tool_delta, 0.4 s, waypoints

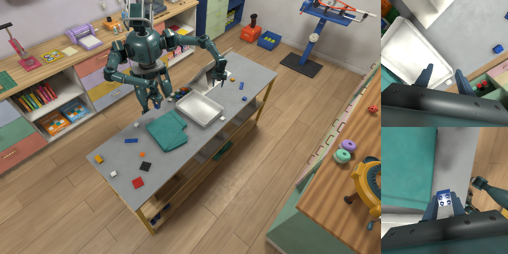R -250 1207 1120, 1 100 0, -89 1 46, 30. L 218 1109 1249, -1 100 0, 100 1 -10, 54. Base. Camera 2114, 1 80 60, 100 -1 0

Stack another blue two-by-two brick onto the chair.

R500500500500500500492 L500500500500500500500 B468570465
